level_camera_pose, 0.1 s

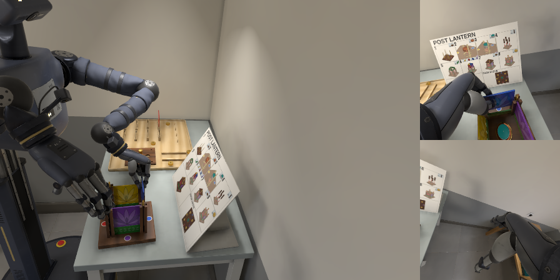R -211 400 417, 0 100 0, 96 0 -27, 96, tips 15 -12 123, 21 106 124, 4 106 125, -13 107 122, -28 104 102. L -167 642 754, 19 90 -40, -91 1 -42, 0, tips 15 -39 124, 16 -53 126, 7 -45 63, -10 -43 56, -22 -41 51. Base. Camera 817, 6 50 86, 99 -11 0
R447600354500600500596500473096t500500500i500500500m500500500r500500500l500500500 L458660438519590460409501458000t500500500i500500500m500500500r500500500l500500500 B500500500

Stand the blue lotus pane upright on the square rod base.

L458661438519590460409501458000t502491497i501509497m500500501r500501500l500500501
